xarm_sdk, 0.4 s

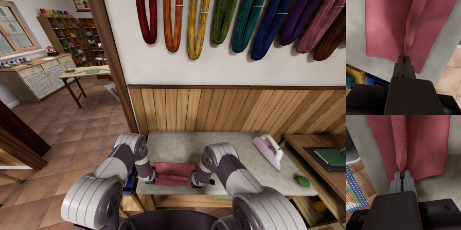R 369 -124 896, 34 6 -94, 94 0 34, 7. L 391 138 899, 35 -5 -94, -94 1 -35, 2. Base. Camera 40 12 1719, 78 0 -63, 0 -100 1
right.set_servo_cartesian([369.4, -124.3, 896.3, 160.1, -3.1, 91.2])
right.set_gripper_position(68)
left.set_servo_cartesian([390.6, 137.8, 898.7, -159.7, -2.6, -91.5])
left.set_gripper_position(20)
base.move(0.0, 0.0, 0.0)

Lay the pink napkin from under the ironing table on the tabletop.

right.set_servo_cartesian([366.1, -124.0, 890.5, 160.0, -3.1, 91.2])
right.set_gripper_position(51)
left.set_servo_cartesian([386.5, 138.9, 892.3, -159.3, -2.7, -91.0])
left.set_gripper_position(28)
